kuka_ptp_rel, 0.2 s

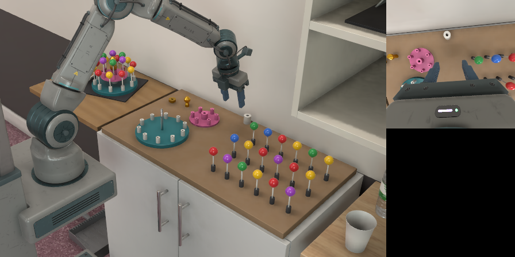R joints 2 31 -30 95 31 47 -46, 605 -206 154, 27 1 -96, 2 -100 0, 56. Torso joints 461. Base. Camera -565 -1136 976, 61 58 -53, 69 -72 1

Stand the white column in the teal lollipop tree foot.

PTP_REL {A1 0.46, A2 5.30, A3 1.96, A4 -6.79, A5 1.75, A6 -0.44, A7 2.03}
